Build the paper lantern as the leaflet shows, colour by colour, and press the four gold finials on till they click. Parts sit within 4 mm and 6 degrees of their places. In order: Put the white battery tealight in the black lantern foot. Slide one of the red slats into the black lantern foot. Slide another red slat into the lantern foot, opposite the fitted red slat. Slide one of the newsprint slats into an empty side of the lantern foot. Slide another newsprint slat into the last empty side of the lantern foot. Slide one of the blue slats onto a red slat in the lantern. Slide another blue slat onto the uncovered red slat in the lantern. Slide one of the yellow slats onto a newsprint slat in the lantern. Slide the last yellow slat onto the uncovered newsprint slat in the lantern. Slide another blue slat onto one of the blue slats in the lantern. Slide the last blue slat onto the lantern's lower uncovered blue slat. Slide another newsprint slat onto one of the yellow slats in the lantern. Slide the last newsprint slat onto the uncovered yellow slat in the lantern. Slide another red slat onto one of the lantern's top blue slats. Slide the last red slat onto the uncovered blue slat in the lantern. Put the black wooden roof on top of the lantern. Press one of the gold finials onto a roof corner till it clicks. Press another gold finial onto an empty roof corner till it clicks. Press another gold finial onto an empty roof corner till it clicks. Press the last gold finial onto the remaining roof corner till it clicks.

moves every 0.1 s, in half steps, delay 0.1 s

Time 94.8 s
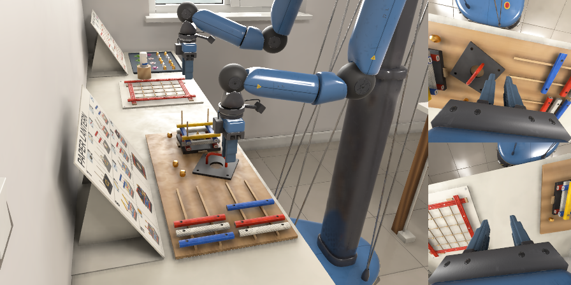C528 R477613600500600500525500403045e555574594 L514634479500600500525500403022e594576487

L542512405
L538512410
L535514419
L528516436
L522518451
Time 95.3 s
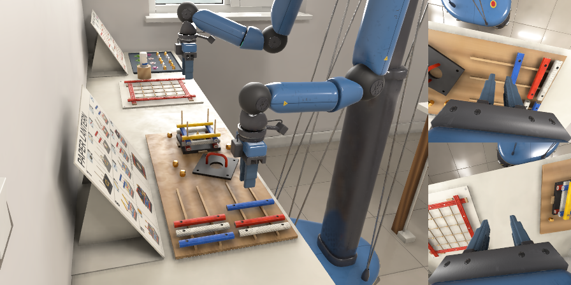C528 R478613600500600500525500403045e555574594 L525637454500600500525501403022e598576486

L512516470
L503516486
hold
L501502498
L500500500500500500500
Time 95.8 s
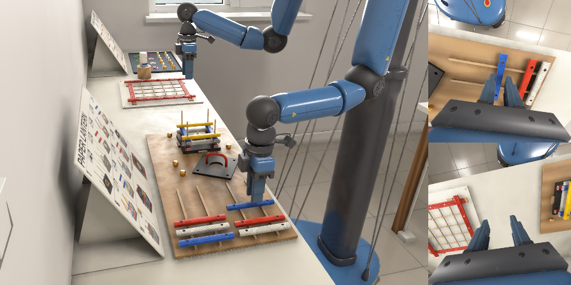C528 R477613600500600500525500403045e555574594 L528641447500600500525500403022e598576485

hold
hold
L500512500
L499524502
L499526502
L500522500
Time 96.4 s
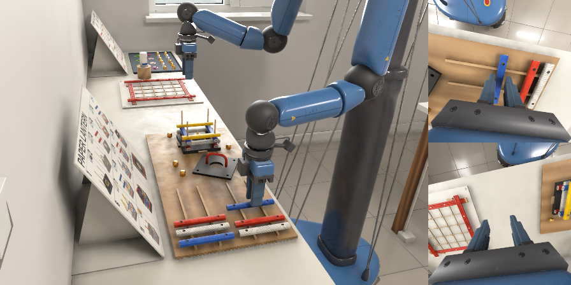C528 R478613600500600500525500403045e555574594 L528645447500600500525500403022e597576485

L500512500
hold
hold
L502498501500500500488
hold
L501500498
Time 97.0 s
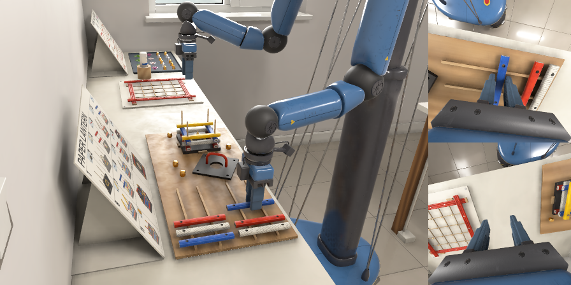C528 R477613600500600500525500403045e555574594 L528647447500600500525500403022e597576485

hold
hold
hold
L499498502
L499486502500504500494
L499474502500510500500
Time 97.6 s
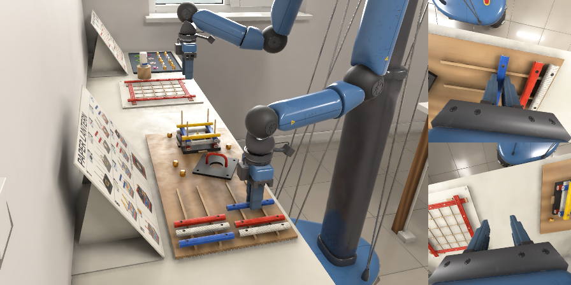C528 R477613600500600500525500403045e555574594 L528647447500600500525500403015e597576485

L497462507500520500500
L491452516500530500500
L485452526500534500500
L480456535500536500500
L475462542501538498500
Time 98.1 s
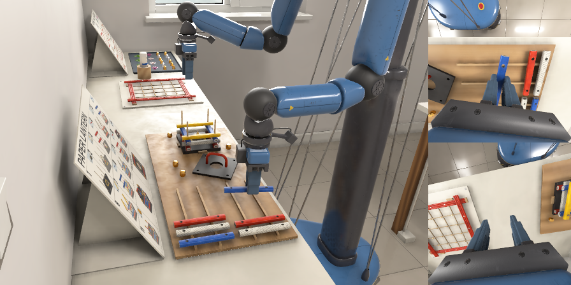C528 R478613600500600500525500403045e555574594 L527638449500600500507500400015e598576486

L471466546501538498500
L468472554502538501500
L465476561502536501500
L460478568500536500500
L456480571500538500500
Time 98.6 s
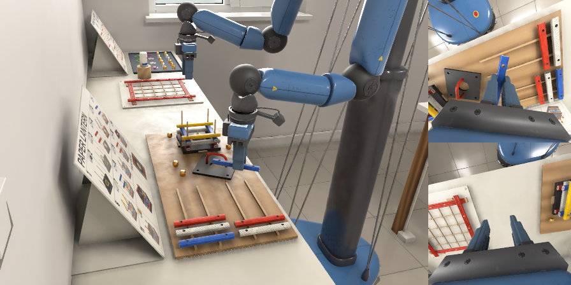C528 R477613600500600500525500403045e555574594 L518628464500600500468500405015e594576486

L459486570502538501500
L461490566502536501500
L461490564502536501500
L462488562500538500500
L464488563500538500500
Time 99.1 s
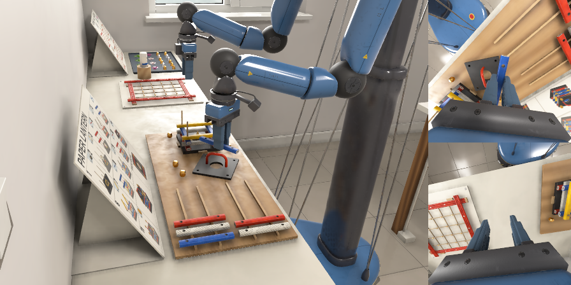C528 R477613600500600500525500403045e555574594 L506624483500600500437500422015e586575487

L463488565502538501500
L460488568502538501500
L456488571500536500500
L453486578500534500500
L449486585502532501500
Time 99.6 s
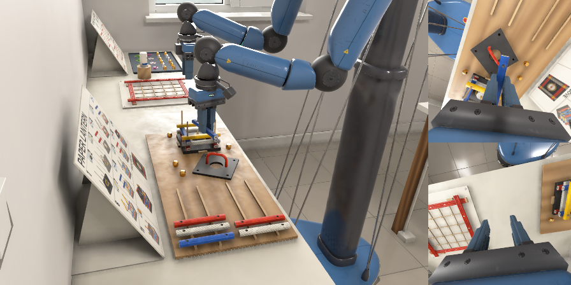C528 R478613600500600500525500403045e555574594 L495621502500600500413500450015e574572491

L449488585502530501500
L452492582500526500500
L460498568500518500500
L469504550
L484510530
